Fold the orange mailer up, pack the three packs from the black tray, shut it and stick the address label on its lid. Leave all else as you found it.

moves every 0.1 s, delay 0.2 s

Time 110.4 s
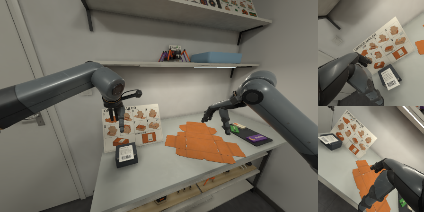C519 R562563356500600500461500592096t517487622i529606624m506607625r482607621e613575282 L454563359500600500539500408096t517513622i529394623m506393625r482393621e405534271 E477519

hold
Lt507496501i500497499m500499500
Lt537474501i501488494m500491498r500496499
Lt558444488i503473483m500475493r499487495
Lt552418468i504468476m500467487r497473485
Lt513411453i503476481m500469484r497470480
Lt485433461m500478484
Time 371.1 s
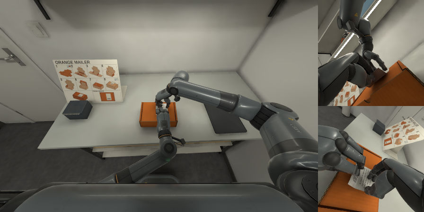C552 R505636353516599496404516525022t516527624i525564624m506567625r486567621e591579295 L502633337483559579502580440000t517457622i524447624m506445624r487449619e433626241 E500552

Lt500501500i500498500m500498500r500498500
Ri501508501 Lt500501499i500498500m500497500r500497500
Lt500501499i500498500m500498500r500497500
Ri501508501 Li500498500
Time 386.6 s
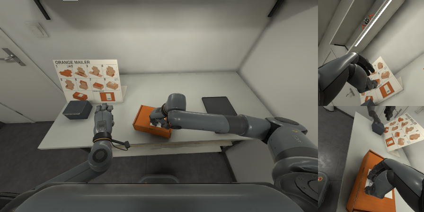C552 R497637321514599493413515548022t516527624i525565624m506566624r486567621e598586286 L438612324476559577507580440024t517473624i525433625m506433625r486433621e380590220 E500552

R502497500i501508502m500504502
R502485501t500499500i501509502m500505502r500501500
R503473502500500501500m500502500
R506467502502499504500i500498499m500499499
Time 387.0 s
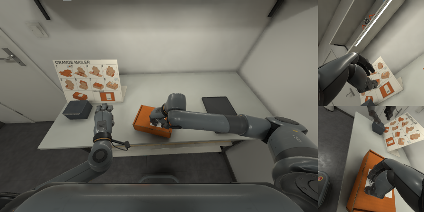C552 R497636321515599492414517548026t516527624i525569626m506569625r486567621e598586286 L438611324476559577507580440024t517473624i525433625m506433625r486433621e380590219 E500552

R516471502504498507500t500497500m500500499r500503500
R528478501504497510500t500498500i500496499m500499499r500502500
R539485501504497511500t500496500i500501500m500503500r500504500
R546489502505497511500t500498500i500500499m500501500r500501500
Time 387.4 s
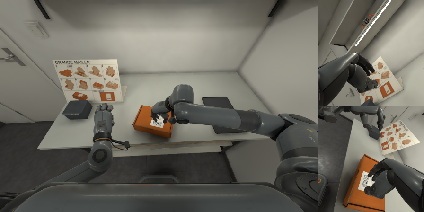C552 R501624322509600496412510547028t516526624i526571625m506570625r485569621e604580283 L438611324476560577508580440024t517473624i525433625m506433625r486433621e380590219 E500552

R549492502504497509500t500496500i500503500m500504500r500504500
R550495501503498508500t500499500i500501500m500501500r500501500e525446455
R550497500503498507500t500496500i500504500m500503500r500504500
R548499500503498506500r500502500
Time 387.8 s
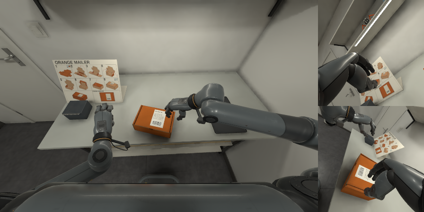C552 R519618323493600503410493542033t516522624i526571625m506572625r485572621e620565263 L438611324476560577507580440024t517473624i525433625m506433625r486433621e380590219 E500552

R531499501502499504500
R512500501
hold
hold
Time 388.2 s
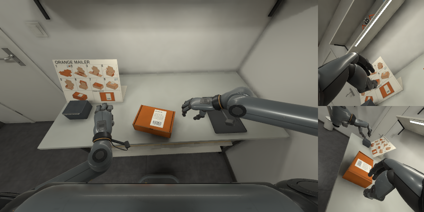C552 R538617323484598508410482540039t516519624i526575625m506574625r485575621e624544249 L438611324476559577507580440024t517473624i525433625m506433625r486433621e380590219 E500552

hold
hold
hold
hold
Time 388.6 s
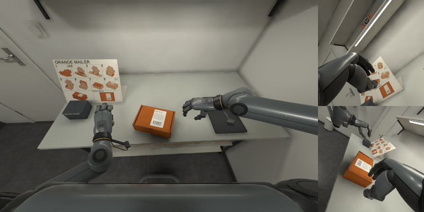C552 R539617323484598507410482539040t516518624i526575625m506575625r485575621e624543248 L438611324476560577507580440024t517473624i525433625m506433625r486433621e380590219 E500552

hold
hold
hold
hold
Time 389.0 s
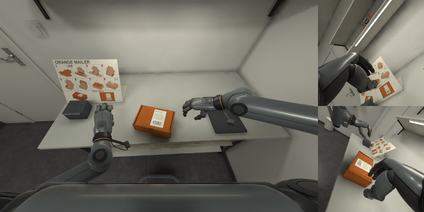C552 R539617323484598507410482540040t516518624i526575625m506575625r485575621e624544248 L438611324476560577507580440024t517473624i525433625m506433625r486433621e380590219 E500552

hold
hold
hold
hold
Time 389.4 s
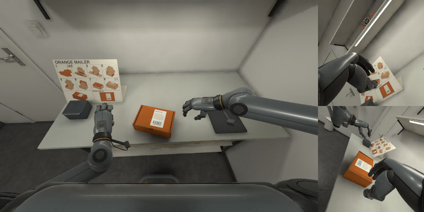C552 R539617323484598507410483540040t516518624i526575625m506575625r485575621e624544248 L438611324476560577507580440024t517473624i525433625m506433625r486433621e380590219 E500552

done
